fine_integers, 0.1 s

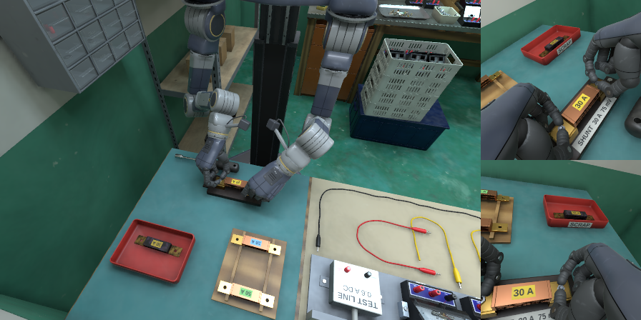R 461 -61 35, 19 32 -93, 86 -51 0, 0, tips 17 35 106, 20 56 109, 6 44 64, -10 41 57, -22 41 52. L 462 36 35, -19 -32 -93, -86 51 0, 0, tips 19 -35 106, 19 -56 108, 6 -44 64, -9 -41 57, -21 -40 52. Base. Camera 847 106 633, -62 -17 -77, -25 97 0
46133,-6121,3487,-25315,-14398,-4852,0,1703,3538,10583,2026,5644,10864,643,4422,6355,-964,4114,5698,-2154,4125,5179,46169,3627,3547,13765,-24315,2735,0,1859,-3492,10638,1855,-5597,10793,634,-4371,6418,-943,-4119,5723,-2141,-4039,5213,0,0,0

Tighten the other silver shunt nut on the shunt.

46009,-6075,3434,-22343,-18012,-4265,197,1703,3338,10583,2026,5844,10864,644,4375,6560,-947,4017,5804,-2094,4043,5234,46081,3672,3491,17697,-22011,3368,220,1959,-3292,10638,1855,-5797,10793,634,-4353,6636,-947,-4111,5832,-2141,-4039,5315,2,3,0
